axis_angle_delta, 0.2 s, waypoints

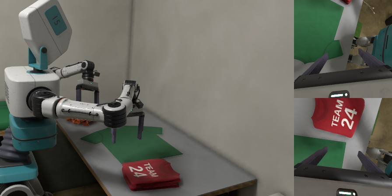R 437 -232 137, 0 0 -100, -100 0 0, 128. L 363 134 175, -11 -41 -90, -87 -39 29, 128. Base. Camera -184 -1450 725, 49 83 -27, 87 -49 8

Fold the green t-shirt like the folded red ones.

right position: 0.0 0.0 0.0; rotation: 0.99 -0.11 -0.08 0.1
left position: -1.0 -1.4 -0.3; rotation: 0.48 -0.36 -0.80 10.6
